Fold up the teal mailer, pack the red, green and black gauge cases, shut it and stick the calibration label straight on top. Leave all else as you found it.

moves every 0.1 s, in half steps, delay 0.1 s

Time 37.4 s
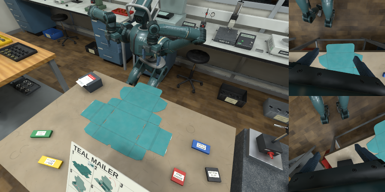C547 R449632489500600500574500433110e407589550 L515629449499600499574500433110e589591462

hold
R500496500 L500496500
R500488500e500488500 L500488500e500488500
R500476500e500476500 L500476500e500476500
R500466500e500464500 L500466500e500464500
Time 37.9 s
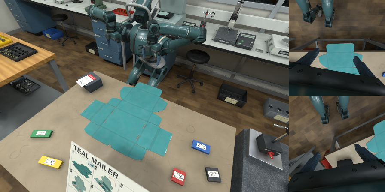C547 R449630489500600500574500433110e407588550 L515627449499600499574500433110e588590462

R500456500e500458500 L500456500e500458500
R500446500e503454500 L500446500e499452501
R500448500e503456500 L500448500e499454501
R500456500e500458500 L500456500e499456501
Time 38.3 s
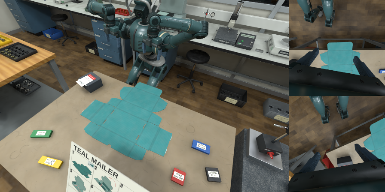C547 R449620489500600500575500433110e407579550 L515617449499600499574500433110e588581462

R500460500e500458500 L500460500e500458500
R500458500e500458500 L500458500e500458500
R500460500e500460500 L500460500e500460500
R500464500e500462500 L500464500e500462500
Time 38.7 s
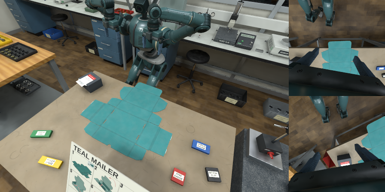C547 R449610489500600500575500433110e407570550 L515608449499600499574500433110e588572462

R500462500e500462500 L500462500e500462500
R500462500e500460500 L500462500e500462500
R500460500e500460500 L500460500e500460500
R500460500e500460500 L500460500e500460500
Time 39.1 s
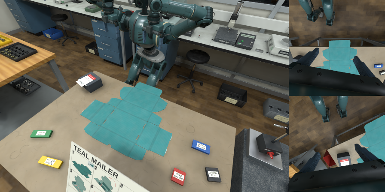C547 R449602489500600500574500433110e407562550 L515599449499600499574500433110e588563462

R500460500e500460500 L500462500e500460500
R500462500e500460500 L500462500e500460500
R500460500e500460500 L500460500e500460500
R500462500e499462499 L500462500e501462499
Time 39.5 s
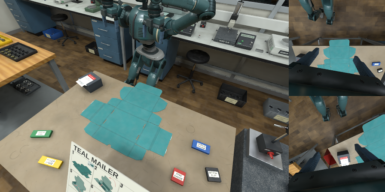C547 R449594489500600500574500433110e407553550 L515591449499600499574500433110e588555462

R500464500e499462499 L500464500e501462499
R500470500e497462500 L500470500e503464497
R500482500e497472500 L500482500e503474497
L500492500
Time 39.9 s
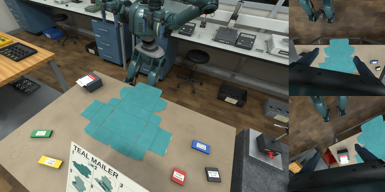C547 R449586489500600500574500433110e407545550 L516584449499600499574500433110e588546462

L500498500
hold
hold
hold
hold
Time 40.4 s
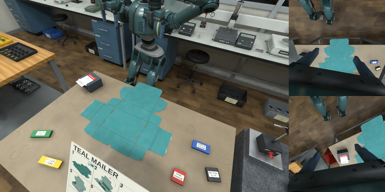C547 R449586489500600500574500433110e407543550 L516583449499600499574500433110e589545462

L501500499500498500500
L501500496500494503500
L504500493501488504500
L507502490503480506500
L508504486503474508500
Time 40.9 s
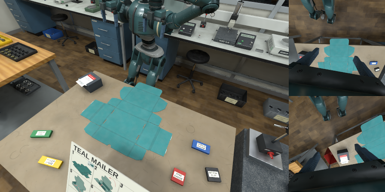C547 R449586489500600500574500433110e407543550 L516583449498600500577502437110e590546462

L510504484504468510500
L511506483506462511500
L512510479507456513500e525528503
L511512477509452514500e527532504
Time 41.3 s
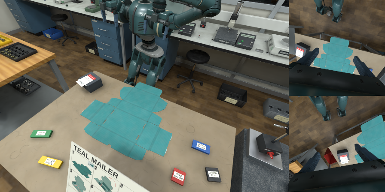C547 R449586489500600500575500433110e407543550 L518584445490599502590510457110e594551461

L510514476513450515500e525538500
L508518474516446515500
L505522474519442515500
L501524476523440517500
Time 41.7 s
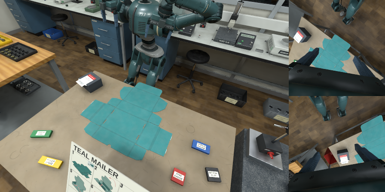C547 R449586489500600500574500433110e407543550 L520587440477597505597523494110e599559461

L495526476527440515500
L488530477531438514500e511564483
L481534479534438514500e504566479
L473536482538440512500e498568476
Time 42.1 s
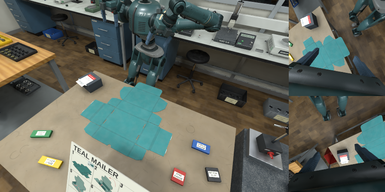C547 R449586489500600500574500433110e407543550 L520593435462592511585530542110e603572458

L466534486540444508500e488560472
L453534491542446505500e481560468
L445532496544448504500e473554465
Re499500501 L438532501545450500500e466552464
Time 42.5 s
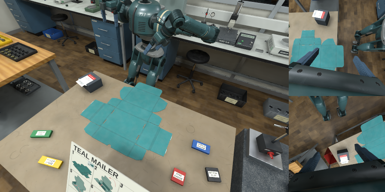C547 R449586489500600500574500433110e407543550 L512600431449584519556516581110e601586452

L429530506547452495500e457548458
L422530514547456490500e450536457
L421542521545460483500e443528458
L421544526541464478500e439522460
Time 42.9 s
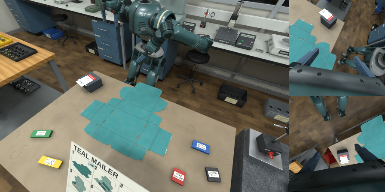C547 R450586489500600500575500433110e407543550 L498607432443577528524483596110e591596444

L423546533538466473500e435514461
L425544536532468470500e430500463
L430540538527468467500e432492467
L435540540519468466500e426486470
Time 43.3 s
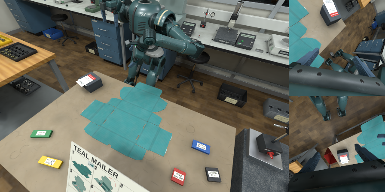C547 R449586489500600500574500433110e407543550 L481617439450578537494454589110e577598435

L442540539515468464500e425478474
L451538533508468466500e430472480
L458536529502468466500e435468484
Re499498501 L465536524498468467500e438462489
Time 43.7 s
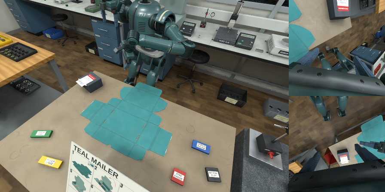C547 R449586489500600500574500433110e407543550 L468626447463585537461449577110e561594429

L472534517495468470500e442456494
L479530510493470473500e449458498
L484528504490470476500e452460501
L490526499486470478500e458460503
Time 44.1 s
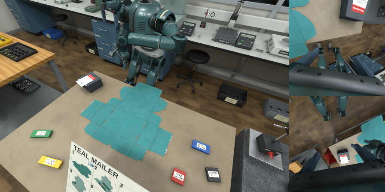C547 R449586489500600500574500433110e407543550 L461633451476593528434463566110e549586428

L493522493486472480500e465460505
L496518490486474483500e469464506
L497514489487478487500e470468507
L498512487487480490500e476472507
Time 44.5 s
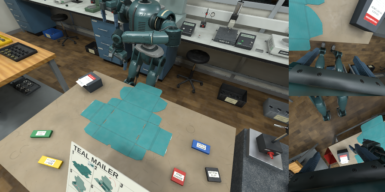C547 R449586489500600500575500433110e407543550 L460638450486598515417480552110e540577429

L500508489489482492500e482476507
L501506490491486494500e485480507
L500504492493490496500e490486504
L500502494
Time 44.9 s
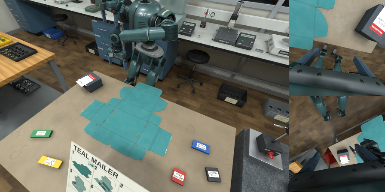C547 R449586489500600500574500433110e407543550 L459640448491599506410489542110e536572430

L500500497499498499500
hold
hold
hold
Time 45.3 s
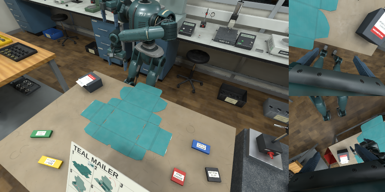C547 R449586489500600500575500433110e407543550 L459641447492600504409491540110e535571431

B500502500
B500505500
B501508500
B501510499
B501513499
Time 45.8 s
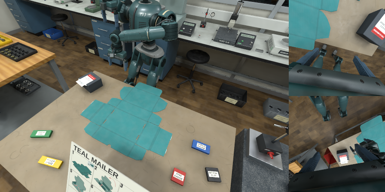C547 R451586487500600500574500433110e408543549 L461641446492600504409491540110e536571429

B502517499
B502520499
L501502499 B502522499
B502524499
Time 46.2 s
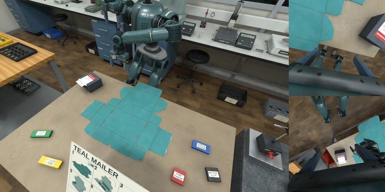C547 R455586482500600500574500433110e413543544 L465641441492600504409491540110e541571424

B503526498
B503529498
B503531498
B503533499
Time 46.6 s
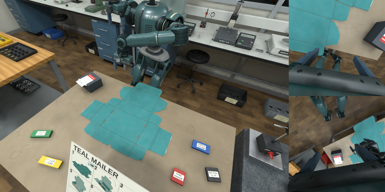C547 R462586474500600500574500433110e420543536 L472641433492600504409491541110e548571416

B503535498
B503536498
B504537498
B504538498
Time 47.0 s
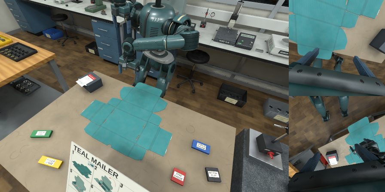C547 R472586464500600500574500432110e430543526 L482641422492600504409491541110e557571404

B504539498
B504540498
B504540498
B503540498
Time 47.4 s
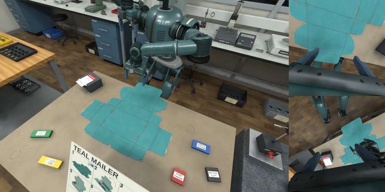C547 R483586451500600500573500432110e441543514 L492641410492600504410491542110e568571392

B503540498
B504539498
B504539497
B504538498
